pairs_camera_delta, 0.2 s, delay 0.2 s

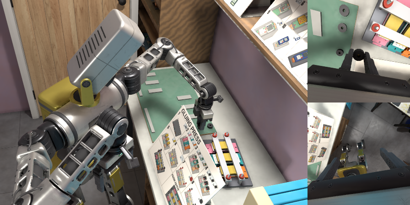R -113 207 957, -5 75 66, -60 51 -62, 110. L 222 106 1562, -5 75 66, 25 65 -72, 29. Base. Camera 1211, 5 -75 -66

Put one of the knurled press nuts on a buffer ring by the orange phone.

R: position x=+0 y=+0 z=+0 | L: position x=+44 y=+68 z=-87 rotation rx=-0.1 ry=+0.0 rz=+0.0 grip=-10
